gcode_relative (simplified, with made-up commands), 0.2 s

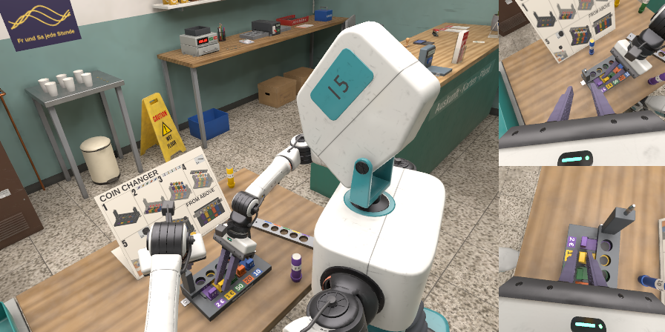R 434 77 46, 12 43 -90, 97 -26 1, 23. L 450 213 242, 42 -35 -84, -65 -76 0, 44. Base. Camera -29 600 878, 46 -71 -53, -86 -51 -6

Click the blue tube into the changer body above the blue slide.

T1 G91 G1 X4.0 Y-3.6 Z16.5 A0.1 B-0.2 C-0.5 S25.7
